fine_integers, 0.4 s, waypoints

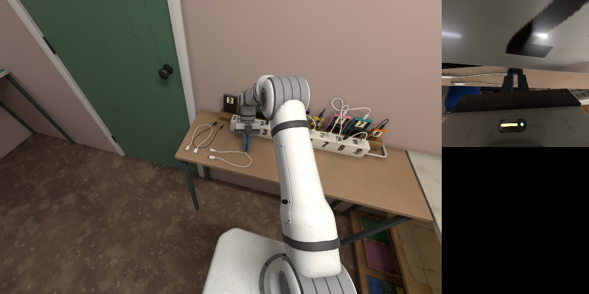R 551 220 18, -51 -16 -85, 30 -95 0, 9. Base. Camera -4 173 705, 59 19 -78, 30 -95 0
55059,21969,1827,29077,4459,-8361,885,0,0,0

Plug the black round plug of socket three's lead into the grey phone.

55080,21971,1217,29082,4461,-8346,904,-9,-1,0
